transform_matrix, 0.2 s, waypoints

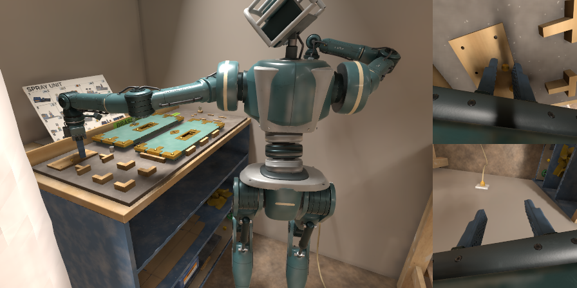R 359 -139 228, 0 0 -100, 0 100 0, 60. L -66 772 41, -1 0 -100, -77 -64 1, 24. Base. Camera -906 136 461, 91 12 -39, 12 -99 -1
right matrix: -1.000 -0.003 -0.002 0.359 -0.003 1.000 -0.004 -0.139 0.002 -0.004 -1.000 0.228; gripper: 0.060
left matrix: 0.638 -0.770 -0.013 -0.066 -0.770 -0.638 -0.001 0.772 -0.008 0.011 -1.000 0.041; gripper: 0.024
base: 0.000 0.000 0.000

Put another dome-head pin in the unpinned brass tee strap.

left matrix: 0.638 -0.770 -0.014 -0.065 -0.770 -0.638 -0.001 0.772 -0.008 0.011 -1.000 0.041; gripper: 0.000
